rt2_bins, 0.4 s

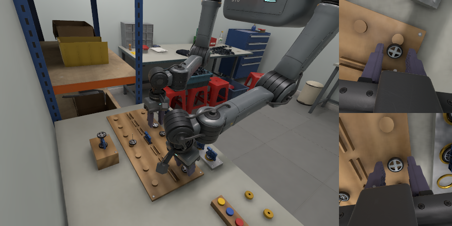R 381 -103 27, 0 0 -100, -100 1 0, 40. L 408 157 24, -32 -6 -94, -15 99 -1, 40. Base. Camera 702 441 481, -49 -69 -53, -84 53 9

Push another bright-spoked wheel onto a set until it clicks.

0 128 128 122 128 128 128 255 127 127 123 128 128 130 255 128 128 128
